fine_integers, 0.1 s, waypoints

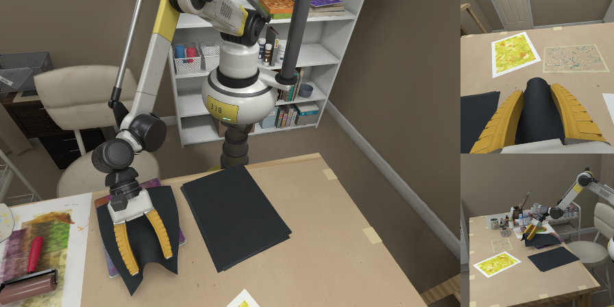R 771 187 84, 37 61 -70, 86 -52 0, 58. Camera 890 438 685, -62 -33 -71, -50 86 4
77090,18725,8438,-22574,-12745,-9475,5776

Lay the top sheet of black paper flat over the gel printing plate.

77018,18577,7073,-22729,-12683,-9385,5721
